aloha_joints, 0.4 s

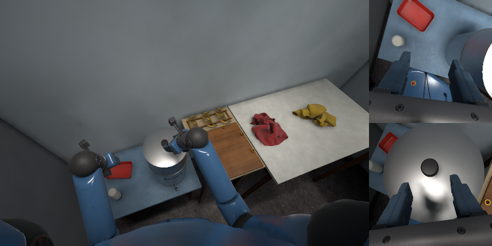R joints -28 1 117 12 -85 161, 464 38 441, 37 43 -82, 76 -65 0, 57. L joints 14 -16 139 0 -103 -168, 372 290 444, 34 8 -94, 43 -90 7, 58. Torso joints 786. Base. Camera 101 -4 1120, 57 -3 -82, -5 -100 0
[0.250, -0.272, 2.423, 0.001, -1.798, -2.933, 0.62, -0.482, 0.014, 2.046, 0.211, -1.489, 2.809, 0.61, 0.786, 0.000, 0.000, 0.000]

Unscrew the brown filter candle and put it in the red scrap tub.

[0.249, -0.274, 2.425, 0.001, -1.798, -2.932, 0.62, -0.524, 0.083, 1.807, 0.193, -1.311, 2.813, 0.61, 0.786, 0.000, 0.000, 0.000]
